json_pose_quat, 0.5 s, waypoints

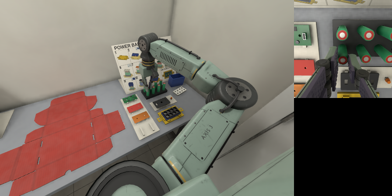R 677 -221 85, 0 0 -100, 9 -100 0, 16. Base. Head -22 46. Camera 231 -31 489, 64 -26 -72, -38 -93 0
{"arm": {"position": [0.677, -0.221, 0.085], "rotation": [0.002, 0.999, 0.046, 0.001], "gripper": 0.016}, "base": [0.000, 0.000, 0.000], "head": [-0.389, 0.800]}

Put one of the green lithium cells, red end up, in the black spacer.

{"arm": {"position": [0.615, -0.232, 0.117], "rotation": [-0.001, 0.999, 0.047, 0.004], "gripper": 0.010}, "head": [-0.387, 0.800]}
